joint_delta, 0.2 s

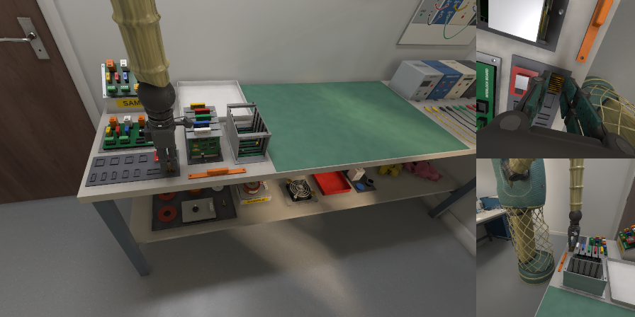R joints 117 5 -4 113 19 -5 57, 618 -288 52, 0 0 -100, -99 -13 0, 28. Torso joints 806. Base. Camera 112 -412 580, 69 -13 -71, -9 -99 9

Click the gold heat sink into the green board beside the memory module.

R486503503492500507499500 B500500500
